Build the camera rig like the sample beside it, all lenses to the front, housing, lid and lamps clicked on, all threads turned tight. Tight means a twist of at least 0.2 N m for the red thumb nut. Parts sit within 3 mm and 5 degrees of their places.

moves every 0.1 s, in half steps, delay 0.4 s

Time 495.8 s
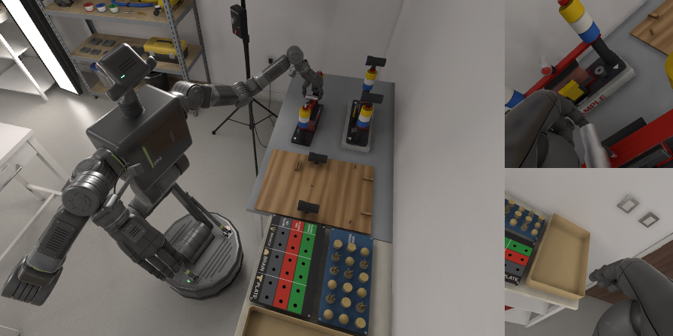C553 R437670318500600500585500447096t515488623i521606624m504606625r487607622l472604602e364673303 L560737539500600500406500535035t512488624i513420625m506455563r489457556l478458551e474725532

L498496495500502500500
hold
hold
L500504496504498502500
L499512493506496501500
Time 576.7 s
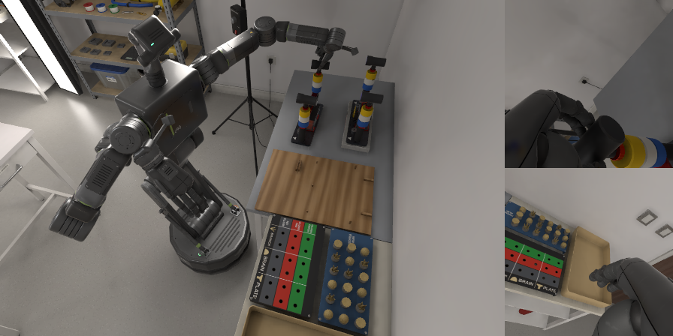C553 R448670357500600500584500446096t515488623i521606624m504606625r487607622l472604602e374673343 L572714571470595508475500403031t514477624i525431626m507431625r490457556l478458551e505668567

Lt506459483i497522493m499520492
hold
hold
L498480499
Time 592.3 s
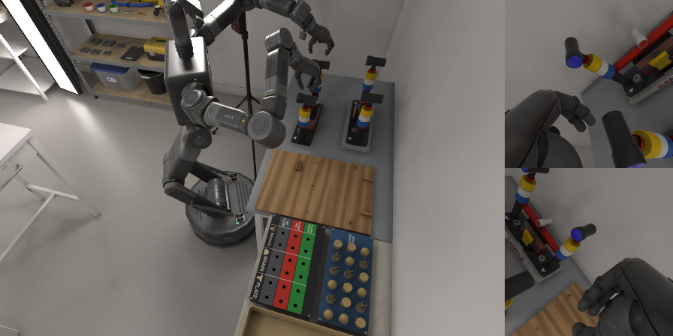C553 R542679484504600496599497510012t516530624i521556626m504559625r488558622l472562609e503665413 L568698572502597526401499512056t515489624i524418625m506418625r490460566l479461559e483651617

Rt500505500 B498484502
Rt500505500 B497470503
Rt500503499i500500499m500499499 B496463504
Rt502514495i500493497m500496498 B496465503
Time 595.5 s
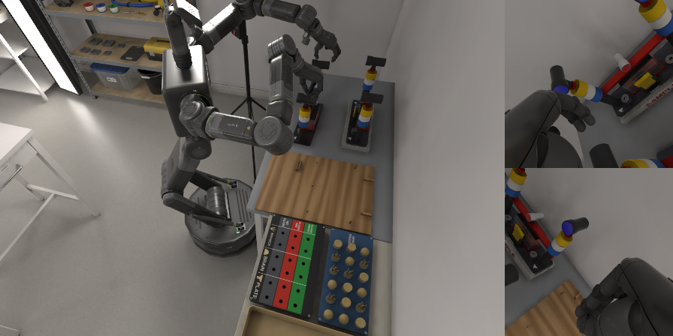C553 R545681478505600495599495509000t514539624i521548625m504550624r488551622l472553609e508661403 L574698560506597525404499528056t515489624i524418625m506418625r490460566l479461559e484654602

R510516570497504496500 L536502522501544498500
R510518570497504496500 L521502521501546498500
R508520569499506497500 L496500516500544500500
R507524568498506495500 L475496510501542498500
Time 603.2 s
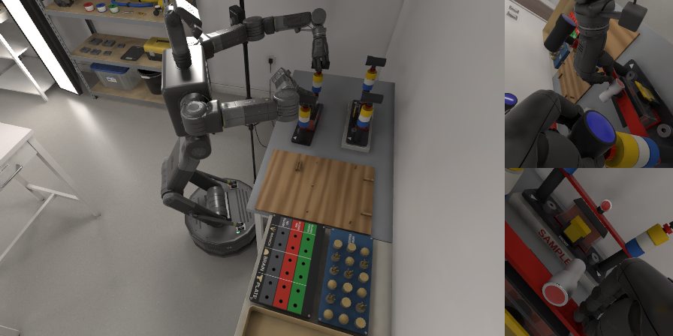C553 R556749528516597482598482489000t510543620i522542623m503552626r488551622l472553609e522685463 L570719571526596493522501597012t516469623i522441624m506442625r490459560l479460555e492681599

Rt500498500 L496480498
Rm500498499 L499498497t503469487i498515495m499516492
Lt503470487i498514495m498516491r500499499l500499499
Lt504466485i497516494m499518490
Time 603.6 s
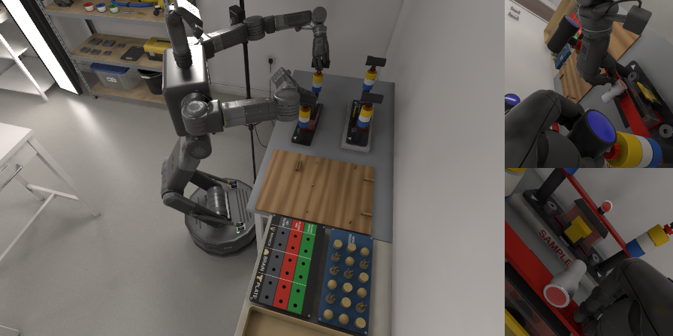C553 R556749528516597482598482489000t510543620i522542623m503551626r488551622l472553609e522685463 L571716571527596493522501597011t516468623i523441624m506442625r490458558l479460553e492680599

Rm501498499 Lt505463482i497519492m501520489
hold
Ri503509503 L500498500
hold
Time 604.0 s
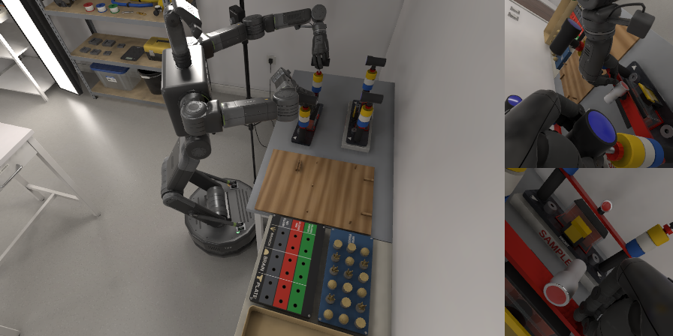C553 R556749528516597482598481489000t510542620i522543623m503551626r488551622l472553609e522685463 L570715571527596494522500597011t515468623i523441625m503442625r490457556l478459551e492679599

hold
hold
R495522493t501499501 L501498498500504500500
R495520493 L500498500499506502500
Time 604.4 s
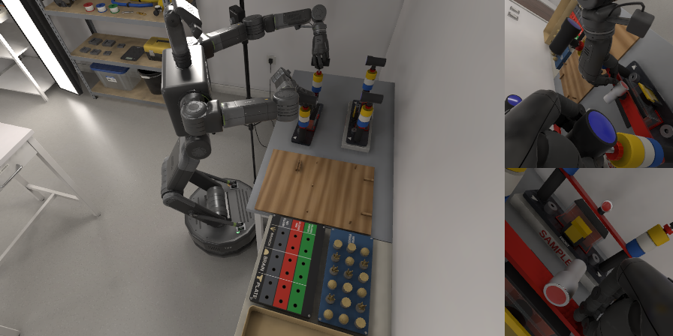C553 R556749528516597482598481489000t510542620i522543623m504551626r488551622l472553609e522685463 L570715571527596494522500597011t516468623i524441624m503443625r490457556l478459551e492679599

R495516493 L500498500499508502500
R495514493 L499496497501508503500
R495512493 L499496497502508501500
R495510493i503508503 L496496498502506501500
hold
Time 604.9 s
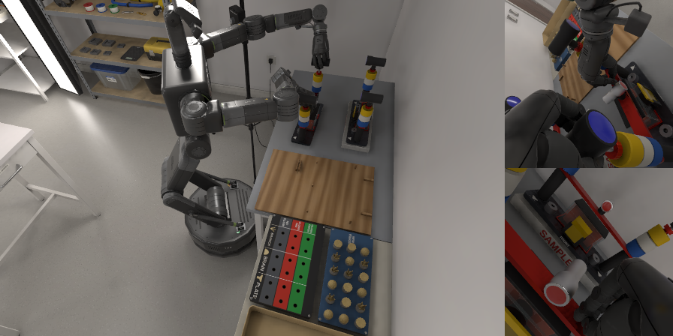C553 R556749528516597482598482489000t510542620i522543623m504551626r488551622l472553609e522685463 L571716572526596493524500597011t515468623i524441624m503443625r490457556l478459551e493679597

L496498498500502500500
Ri502506502 L499498497
R498512495
hold
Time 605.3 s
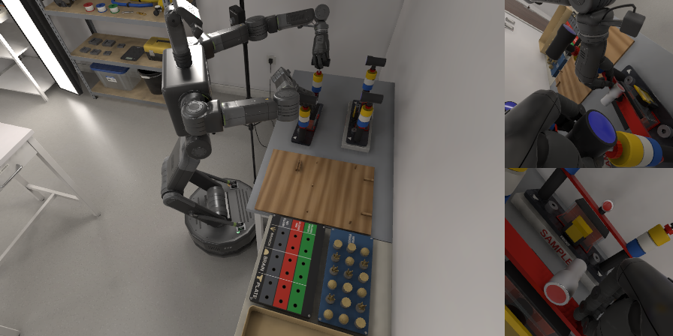C553 R555749528516597482598482489000t511542620i523544624m504551626r488551622l472553609e522685463 L571716572525597492530500596011t515468623i524441624m503443625r490457556l478459551e495678594

hold
Rt499500500
Ri501505501 L497496496
hold
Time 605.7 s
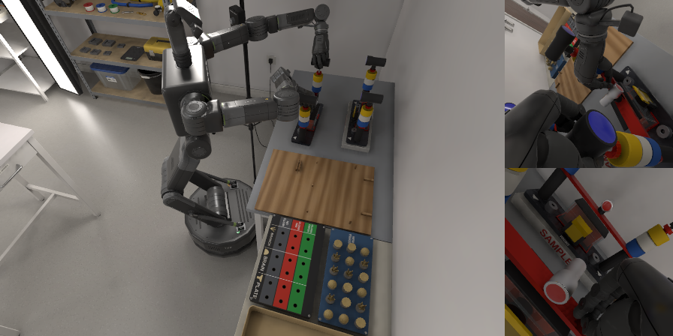C553 R555749528516597481598482489000t511542621i523546624m504551626r488551622l472553609e522684463 L571716572524597492530501595011t515468623i524441624m503443625r490457556l478459551e495678593

hold
Rt500500501i501504502 Li496519492m501519488
hold
Ri501503502
Li494520491m498519489
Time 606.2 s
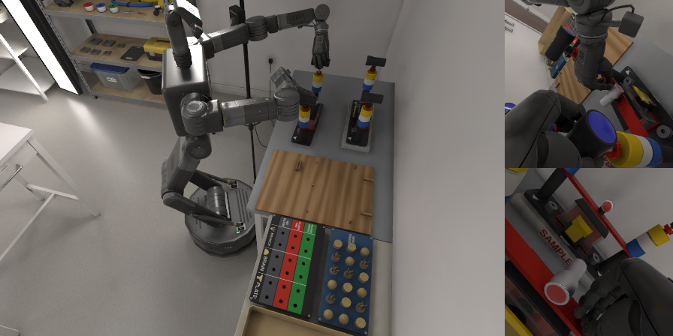C553 R555749528516597481598482489000t511542620i523546623m504551626r488551622l472553609e522685463 L571716572524597492530501595011t515468623i524441624m503443625r490457556l478459551e495678593

L499498493
hold
Ri500503501 L499498493i502521492
L500500496
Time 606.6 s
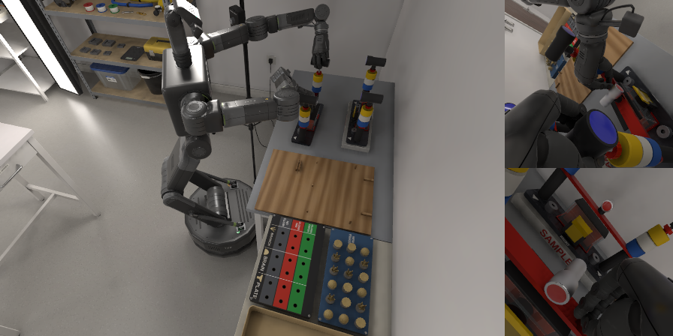C553 R555749528516597481598482489000t511542621i523546624m504551626r488551622l472553609e522684463 L571715572524597492530501595011t516468623i526442624m507443625r490457556l478459551e495678593

L499502497
L497502496i496521490
L497502496
L499504497
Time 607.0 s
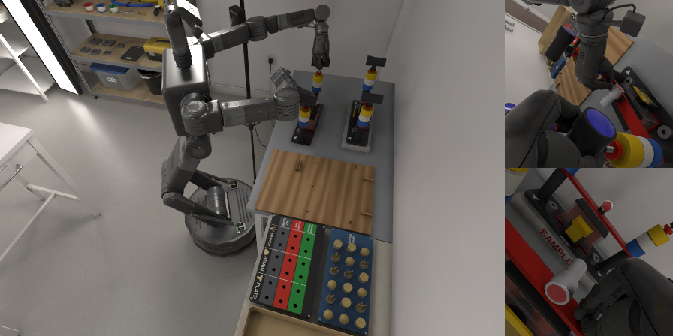C553 R555749528516597481598482489000t511542621i522546624m504551626r488551622l472553609e522684463 L571716571524597492530501595011t518467623i522440625m505443625r490457556l478459551e495678593

L498506499
L497504496
hold
hold
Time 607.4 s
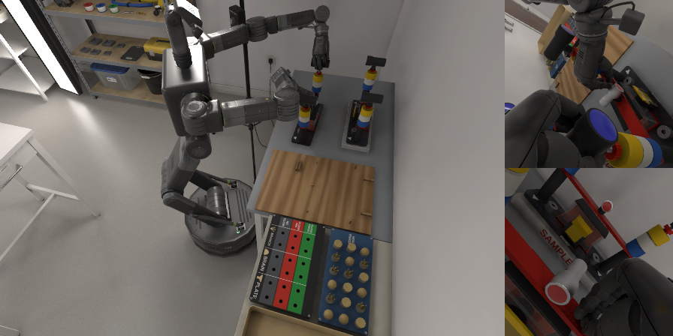C553 R555749528516597481598482489000t511542621i522546624m504551626r488551622l472553609e522684463 L571717571525597492530501595011t518468623i524441624m506443625r490457556l478459551e495678593

hold
L499496497501500503500
L499498497502502505500
Lt502464482i496521491
L497500496501502503500
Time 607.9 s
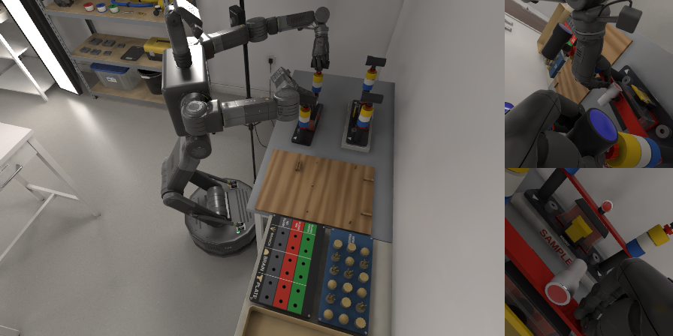C553 R555749528516597481598482489000t511542621i522546624m504551626r488551622l472553609e522684463 L571718571524597492530501595011t518468623i524441624m506443625r490457556l478459551e495679593

L499502497
L499504497
Ri500502501 L497504496
L496504498
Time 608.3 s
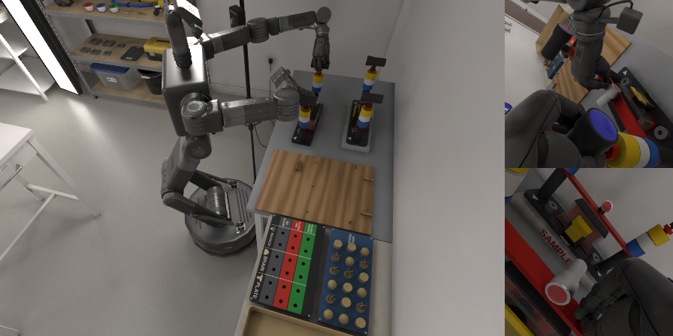C553 R555749528516597481598482489000t511542621i522546624m504551626r488551622l472553609e522684463 L571718571522597492531501595011t518468623i524441624m506443625r490457556l478459551e497678590

hold
hold
Rt500501500 L499510497t501464483
L499514497
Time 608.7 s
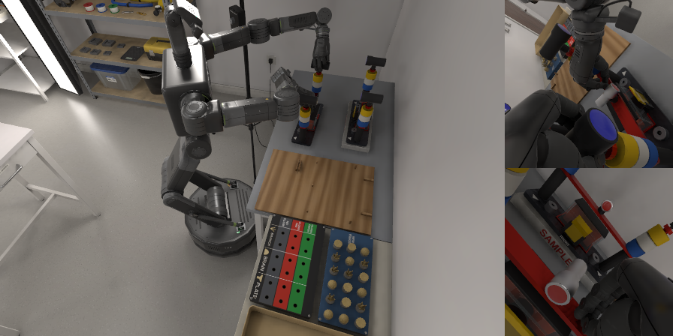C553 R555749528516597481598482489000t511542621i522546624m504551626r488551622l472553609e522684463 L571719571521597492532501595011t518467623i524440625m506443625r490457556l478459551e497678588

L499520497
L499524497
L499528497
L499532497t503464482i497518492
hold
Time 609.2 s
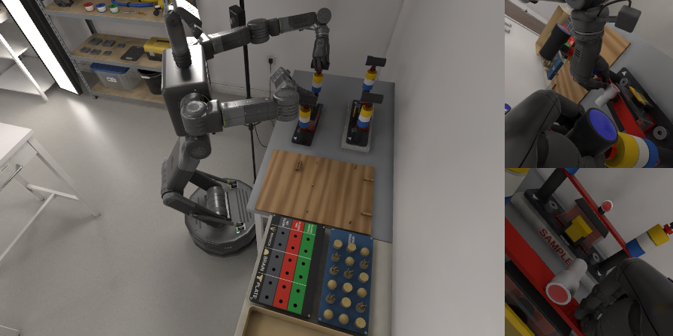C553 R555749528516597481598482489000t510542621i522546624m504551626r488551622l472553609e522685463 L571719571522597491532501595011t517468623i524441625m506443625r490457555l478459551e497679588

hold
L500524500
L500516500
L500508500
L500500500
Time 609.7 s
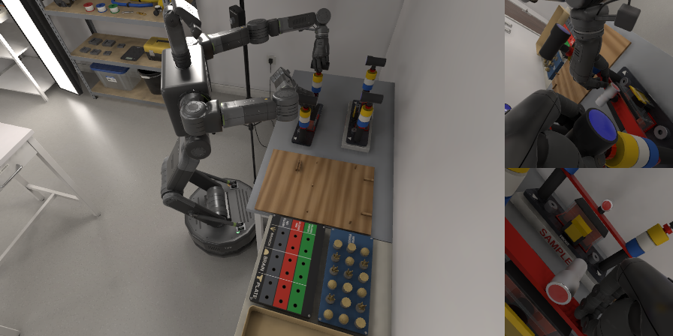C553 R555749528516597481598482489000t510542621i522546624m504551626r488551622l472553609e522685463 L571720571523597491532501595010t518468623i524441624m506444625r490456555l478459551e497679589

L501494498
L501488498
L499486497
hold
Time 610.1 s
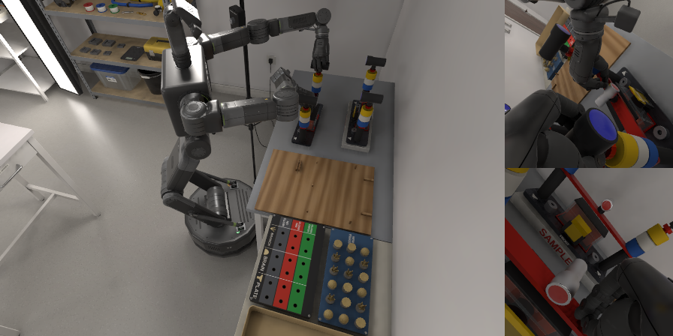C553 R555749528516597481598482489000t510542622i522546624m504551626r488551622l472553609e522685463 L571719571522597491532501595010t518468623i524441624m506444625r490457555l478459551e497679588

hold
L497492496
L497496496t501472488i497514495m499515492
L497498496t500490497i499505499m500505498
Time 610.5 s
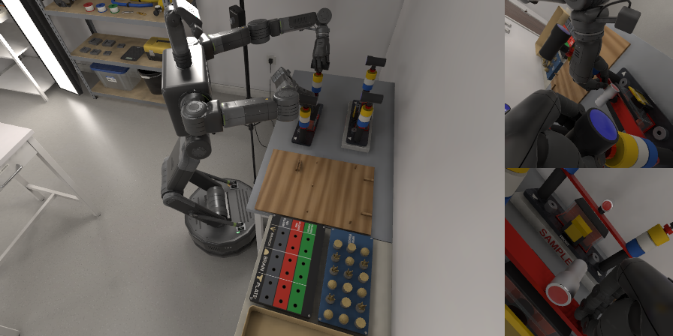C553 R555749528515597481598482489000t510542622i521545624m504551626r488551622l472553609e522685463 L571719571521597492532501595011t518467623i524440624m506443625r490457555l478459551e497679588

Lt500501500i500499500m501500500
Lt500501500m501499500
L496498498t500501500i500499500m500498500
Lt500501500i500498500m500498500
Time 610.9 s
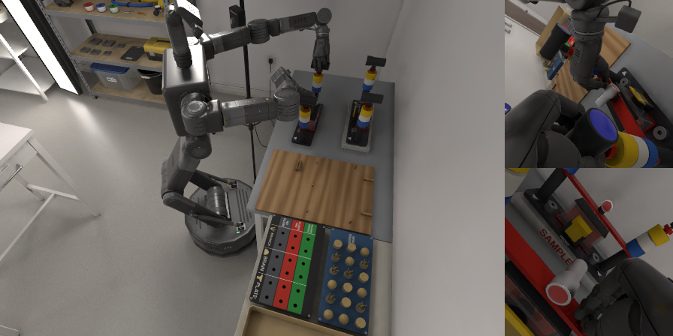C553 R555749528516597481598482489000t510542622i522546624m504551626r488551622l472553609e522684463 L571719571522597491532501595011t518468623i524440625m505443625r490457555l478459551e497679588

Lt499505500i500494500m500493499r500501501l500501501
Lt498512501i500487500m500483499r500503503l501503503
Lt498516501i500484500m500480499r500502506l501502505
Lt498514501i500486501m500484500
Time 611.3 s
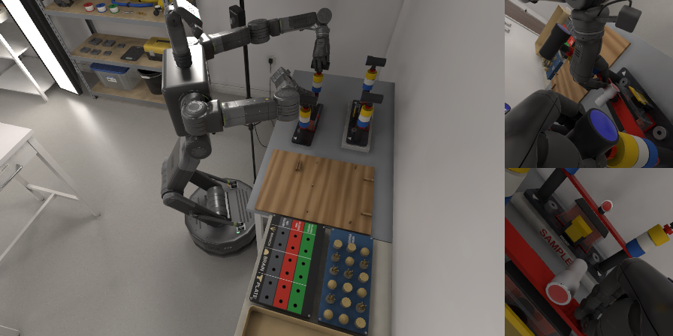C553 R555749528516597481598482489000t510542622i522546624m504551626r488551622l472553609e522684463 L571719571521597492532501595016t518470623i524438625m506441626r490457556l478459551e497679588

Lt499507500i500492500r500500504
Lm501498500r500500503l500500502
Lr500500504
Lr500500505l500500502
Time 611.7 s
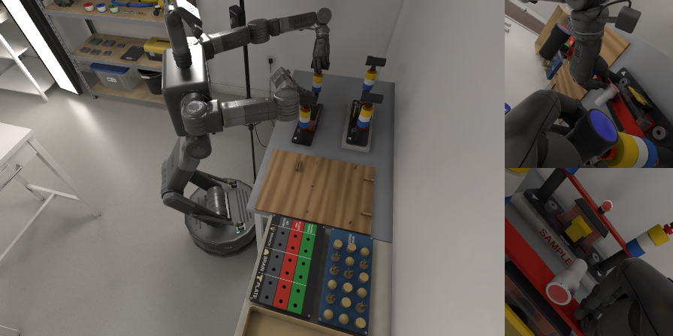C553 R555749528516597481598482489000t510542622i522546624m504551626r488551622l472553609e522685463 L571719571521597492532501595041t516481624i524426625m506425625r490460559l479461554e497679588

Lt500501500r500500505
Lr500500506l501500502
Lr500499506
hold
hold
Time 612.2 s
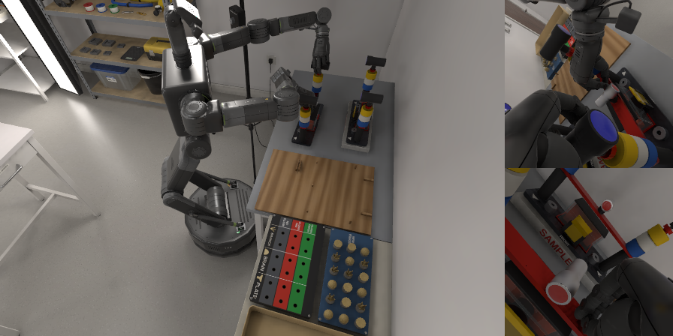C553 R555749528516597481598482489000t510542622i522546624m504551626r488551622l472553609e522685463 L571719571522597492532501595055t515488624i524418625m507418625r490460564l478461558e497679588

Lr499499503
R497510496
R497502496
R497492496 Lr500499502
R499482497i500501500
R499472497 L497502496
R499470497t500499500m500498499 L495492497r500500502
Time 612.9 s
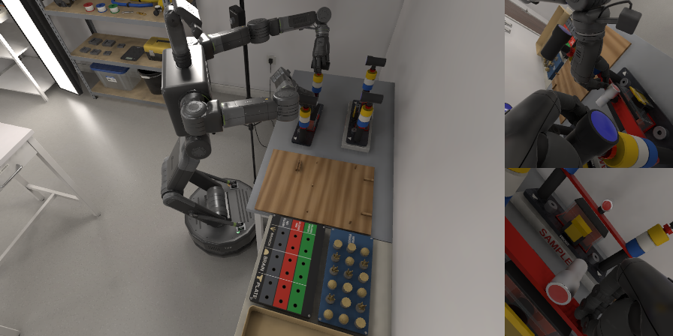C553 R555749528515597481598482489000t510542622i522546624m504551626r488551622l472553609e522685463 L571718571522597492531501595056t515489624i524418625m507418625r490460567l479461560e497678588

R499474497 L492478498
R497482496 L489466499r500500499
L487462500e493474510
L485462499r500500498e496478507
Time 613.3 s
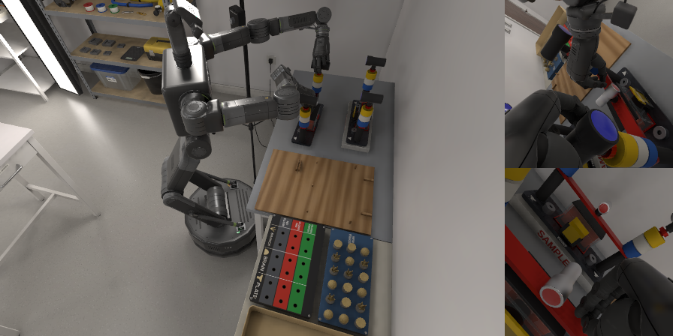C553 R555746528515597481598483489000t511543621i522548625m504551626r488551622l472553609e522683463 L571718571522597492532501595056t515489624i524418625m507418625r490459567l479461560e497679589

Rt499500500 L487460500e499482502
R499500497 L487464498e499486502
L489464499
L494480499
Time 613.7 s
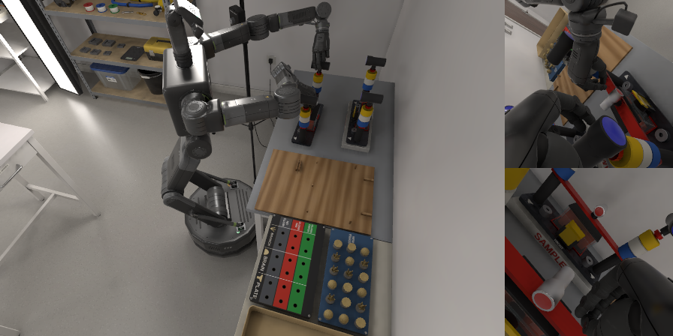C553 R555743528515597481598483489000t511542621i522548624m504551626r488551622l472553609e522680462 L570712572521597492532501595056t515489624i524418625m507418625r490459568l479461559e496676591

hold
hold
hold
hold
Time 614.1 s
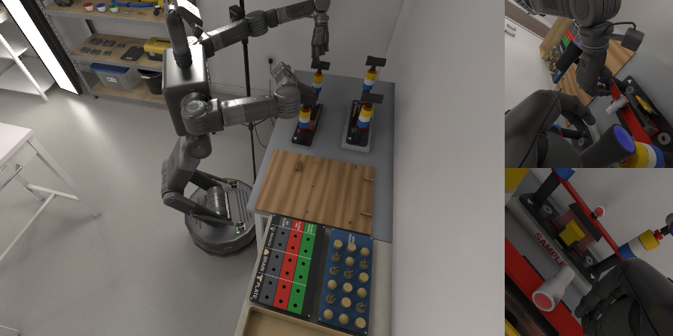C553 R555743528515597481598483489000t510542621i522548624m504551626r488551622l472553609e522680462 L568705572521597492532501595056t515489624i524418625m507418625r490460567l479461559e495672593

hold
L495498497
L493498496
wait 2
Rt500501500
hold
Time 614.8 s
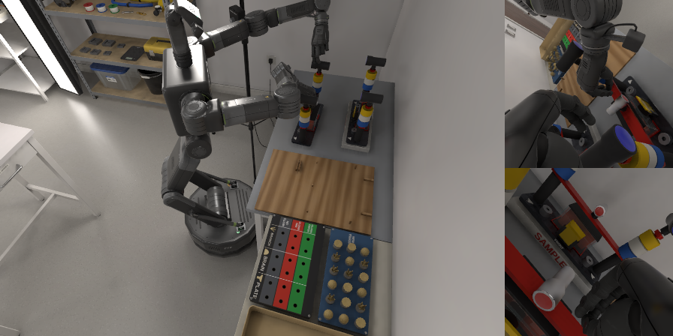C553 R555743528515597480598483489000t510542621i522548624m504551626r488551622l472553609e522680462 L568705572521597492532501595056t515489624i524418625m507418625r490460567l479461559e495671593

R497486501 L495490497
R496466507 L492474498
R496446513 L489462499t500505500i500495500m500494500
R496434516 L487458500t500511500i500489500m500489500
R496430512 L486460502502500501500t500516500i500485500m500484500
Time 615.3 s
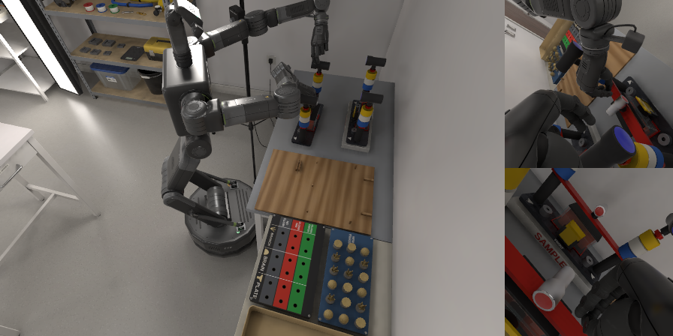C553 R555743528515597480598483489000t510543621i522548625m503551626r488551622l472553609e522680462 L568705572521597492532501595056t515489624i524418625m507418625r490460567l479461559e494672593

R496428504502498501500 L484460501501500503500t500517499i499483499m500483500
R495428493 L482462500501500503500t500513499i499487499m500487500
R496426485504496502500e500470478 L480462499503500504500i500493499
R495426479503494504500t499495502i501504502m500503501r499505501l499504501 L479462501503500504500
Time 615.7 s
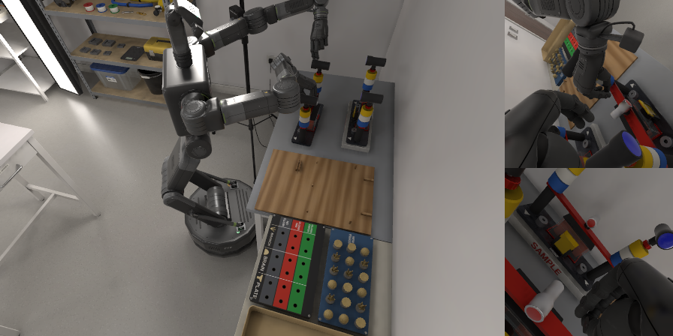C553 R555732531515597481598483489000t510543621i522548625m503551626r488551622l472553609e521675464 L566698573521597492532501595072t515496624i524410625m507410625r490460567l479461559e494669594

R494424472504492504500t499475505i502523505m499524504r499519504l496518503 L479462503502500505500
R492416462504492504500t497455502i501544503m498540502r499541503l497539498 L479460503
R490414453506492505500t501452498i501547498m501546498r500543500l500541494 L479464501501500503500
R485412444506492505500t503468496i498534495r501530497 L479464503501500503500
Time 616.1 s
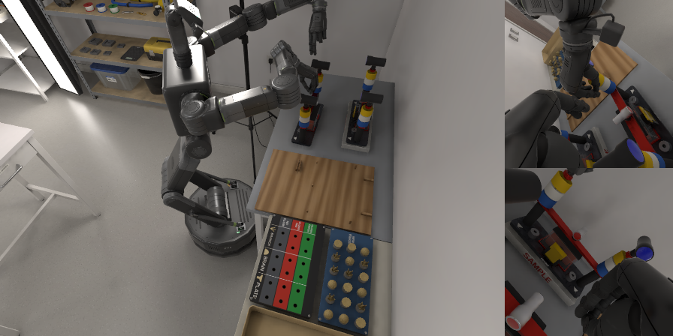C553 R554717530514597483598484492000t510543621i522548625m503552626r488551622l472553609e521668462 L563690574519598493532500595096t515512623i524394624m507394625r490460567l479461559e493665594

R481418435506492505500t504485497m502516496r501516496l503513495e486456429 L480464504503500504500
R476428428505494507500r501509497l502507496e479452420 L484474501501500503500
R471438419505494507500t502499500i499502499 L490486497
R467448414505496507500i499501500m500501500
